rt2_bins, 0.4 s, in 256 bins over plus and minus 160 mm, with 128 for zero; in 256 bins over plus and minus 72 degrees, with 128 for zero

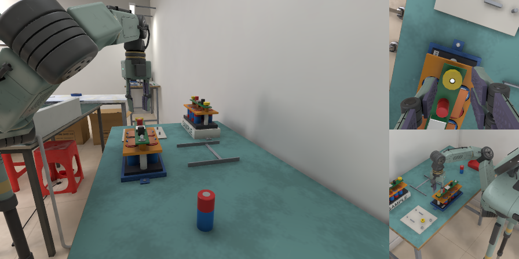R 564 98 161, 0 0 -100, 95 30 0, 39. Camera 550 -599 284, 29 91 -29, 96 -29 2

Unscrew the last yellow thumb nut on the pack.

0 128 124 128 128 128 123 171
